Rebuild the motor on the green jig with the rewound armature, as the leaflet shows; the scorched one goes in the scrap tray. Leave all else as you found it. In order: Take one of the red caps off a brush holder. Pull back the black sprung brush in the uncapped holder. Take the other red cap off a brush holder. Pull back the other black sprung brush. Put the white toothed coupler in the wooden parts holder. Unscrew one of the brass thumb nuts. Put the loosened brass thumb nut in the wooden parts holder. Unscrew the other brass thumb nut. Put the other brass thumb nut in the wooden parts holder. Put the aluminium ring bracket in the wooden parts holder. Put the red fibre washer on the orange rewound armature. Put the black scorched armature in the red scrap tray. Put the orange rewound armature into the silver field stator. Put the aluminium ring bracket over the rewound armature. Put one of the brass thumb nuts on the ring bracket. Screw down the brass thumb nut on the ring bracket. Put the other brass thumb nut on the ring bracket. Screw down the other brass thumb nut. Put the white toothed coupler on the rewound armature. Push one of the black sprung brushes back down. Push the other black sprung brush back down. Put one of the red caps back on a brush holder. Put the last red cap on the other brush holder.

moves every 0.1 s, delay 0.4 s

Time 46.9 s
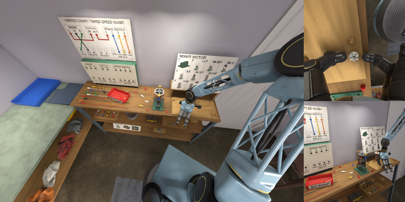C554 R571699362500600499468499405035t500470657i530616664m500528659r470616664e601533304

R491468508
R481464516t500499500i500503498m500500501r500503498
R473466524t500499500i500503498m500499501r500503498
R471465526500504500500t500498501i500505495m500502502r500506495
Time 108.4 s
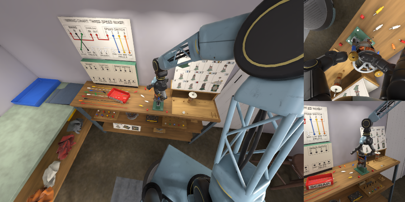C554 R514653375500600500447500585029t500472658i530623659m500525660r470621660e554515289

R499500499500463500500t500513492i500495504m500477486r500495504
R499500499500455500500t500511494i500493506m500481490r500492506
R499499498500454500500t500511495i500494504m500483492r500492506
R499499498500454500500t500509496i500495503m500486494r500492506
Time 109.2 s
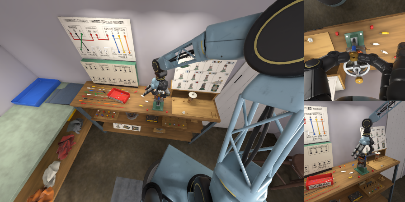C554 R514653374500600500403500523017t500477657i530611668m500518659r470613666e560516291

R499500498500454501500t500501499i500498501m500497499r500494503
R500499499500470500500i500502499m500498499r500499500
R500497499500489500500t500501500i500504497r500505497
R499495499i500506496m500499500r500509495
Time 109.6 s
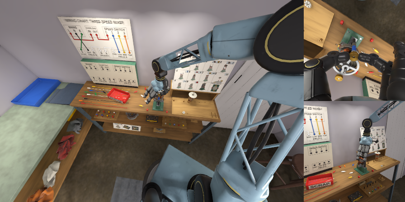C554 R514652374500600500410500456019t500477657i530603673m500519660r470604672e567518294

R500494499i500508495r500510494
R500496499t500501500i500508494r500509494
R499498499i500507495r500508495
Ri500506496m500499499r500506496
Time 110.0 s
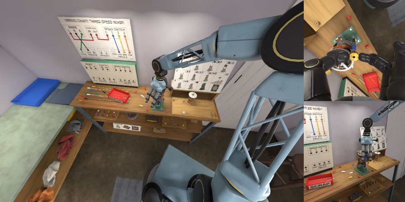C554 R514651374500600500432500427020t500476658i530604672m500519660r470603672e572519296

Ri500505496r500504497
R500500498t500501499i500503497m500498499r500503497
R500492498t500503499i500499501m500495498r500499500
R502482499500499500500t500504498i500493505m500494497r500493505
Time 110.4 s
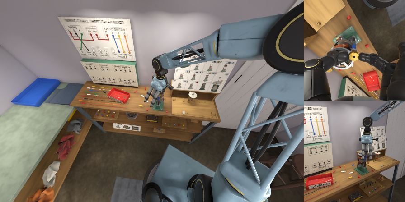C554 R514650374500600500432500427021t500476658i530614666m500520661r470615665e572518295

R515479501500496500500m500494497r500492505
R531483502500492500500i500492505r500492505
R545491503500488500500i500492505m500494498r500492505
R553499503500486500500i500492505r500492505
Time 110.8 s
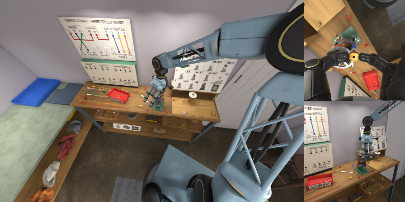C554 R514647374500600500432500427020t500476658i530617663m500519660r470616664e572518294

R555506504500484500500i500492505r500492504
R554511504500484500500i500492504r500491504
R545524500500488500500
R534538497500492500500i500496502r500496502
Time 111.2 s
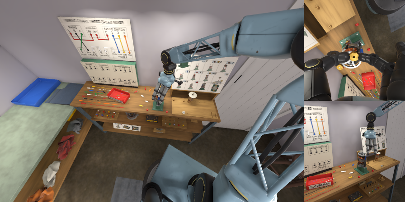C554 R529641376500600500442500418019t500477657i530606670m500519660r470606670e578515288

R522549495500494499500i500497501
R516553494501496499500
R512554490501497499500
R512553487500497500500
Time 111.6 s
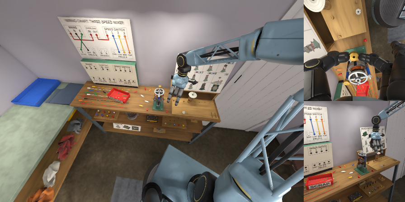C554 R550649377499600500460499408019t500477657i530598675m500519660r470596675e589517286

R511550479500498500500
R510546471501499500500
R507540472
R505535481
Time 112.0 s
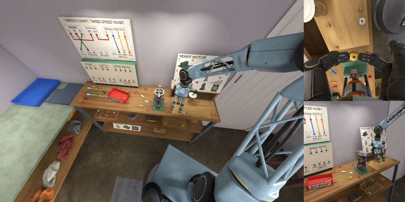C554 R557671375500600500466500406019t500477657i530595676m500519660r470595676e595524295

R502528491
R500521496
R500513499
R500510499
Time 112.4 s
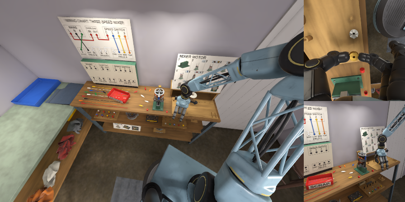C554 R561690365500600500468500405019t500477657i530595676m500519660r470595676e598529301

R499505499
hold
hold
R500501499
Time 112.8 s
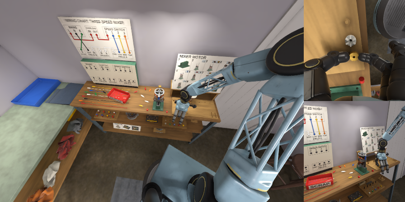C554 R562698364500600500468500405019t500477657i530595676m500519660r470595676e597533307

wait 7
Rm500496499
Rt500501500m500499500
Rt500499500m500501500
hold
Rt500499500m500501500
Rt500498500m500501500
Rt500496500i500502499m500504500r500502499
Rt500494501i500511494m500507501r500511495
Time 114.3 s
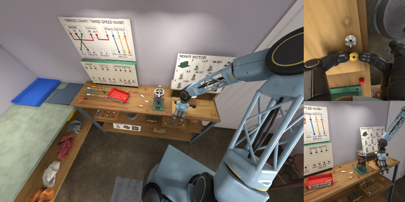C554 R562699364500600500468500405020t500476657i530595676m500519660r470595676e597534307

Rt500494501i500520489m500508501r500516491
Rt500495501i500520488m500507501r500516490
Rt500496501i500516489m500505501r500515490
Ri500510492r500511492
R499500499i500507494r500508494
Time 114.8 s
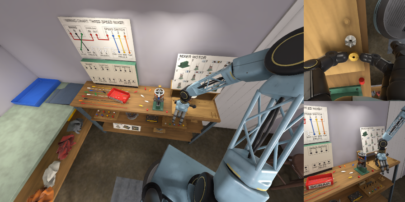C554 R562699364500600500468500405028t500472657i530601673m500524659r470602673e597534307

R499494499t500501501m500501501r500507495
R499486500t500504500i500501500m500497499r500503498
R498473504t500506499i500494505m500493498r500493505
R496463511i500493506m500494498r500493506
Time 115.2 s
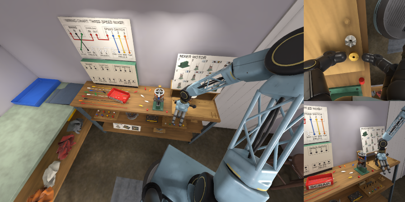C554 R562699364500600500468500405036t500469657i530621660m500528659r470619661e597534307

R493459521t500499500i500502498m500501501r500503497
R490459528499501500500t500499501m500503502
R489459527499508500500
R489457520500517500500
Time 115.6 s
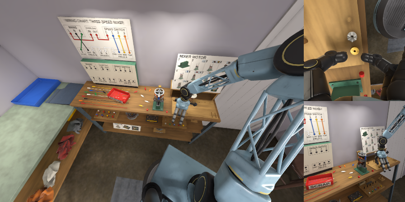C554 R561692364500600500468500405031t500471658i530622659m500526659r470622660e597530303

R489453515500522500500
R488450514500523500500
R487450515500524500500
R485453515500525500500
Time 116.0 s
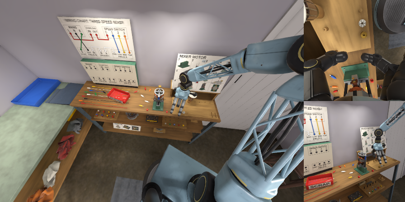C554 R557672375500600500460500408031t500472658i530624658m500526660r470624657e596526298

R482465513500527500500
R481479511500529500500
R481489510499530500500
R481494509499530499500
